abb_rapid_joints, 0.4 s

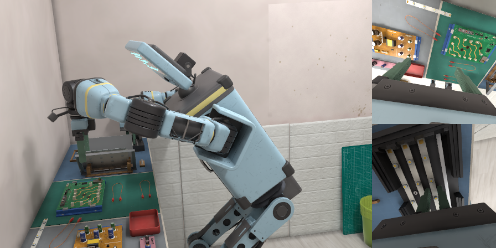R joints 122 96 -95 95 -91 83 86, 379 -627 804, 1 -1 -100, -100 -4 -1, 19. L joints 151 39 -98 93 -68 99 -126, 526 213 1022, 0 0 -100, 0 -100 0, 110. Torso joints 314. Base. Camera 356 1505 1411, -13 -96 -24, -99 15 -6
T_ROB_R: MoveAbsJ [122.2,96.3,-95.1,94.6,-90.9,83.5,86.2], vmax, fine, tool0;
T_ROB_R: g_MoveTo 18.5;
T_ROB_L: MoveAbsJ [151.0,39.4,-97.9,93.1,-68.1,98.7,-126.1], vmax, fine, tool0;
T_ROB_L: g_MoveTo 110.0;
Set_torso [313.7];
Set_base [0.0,0.0,0.0];

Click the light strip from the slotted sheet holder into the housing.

T_ROB_R: MoveAbsJ [122.4,96.2,-94.6,94.0,-90.4,84.5,85.6], vmax, fine, tool0;
T_ROB_R: g_MoveTo 18.6;
Set_base [0.2,-0.1,0.0];
